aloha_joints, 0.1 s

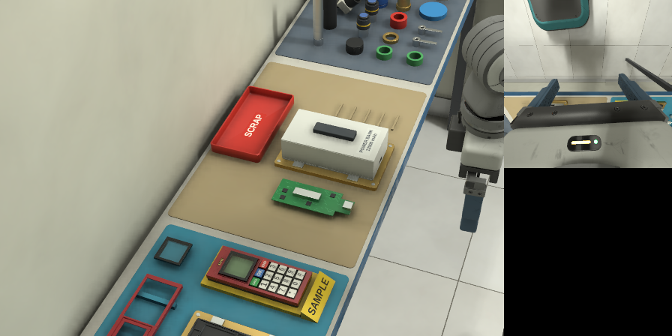R joints -32 0 120 0 59 32, 381 198 141, 0 0 -100, 0 100 0, 110. Torso joints 353. Camera 387 948 896, 28 -66 -70, -95 -32 -7
[-0.553, 0.006, 2.103, 0.000, 1.033, 0.553, 1.00, 0.353]

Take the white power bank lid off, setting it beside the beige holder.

[-0.553, 0.006, 2.103, 0.000, 1.033, 0.553, 0.64, 0.353]
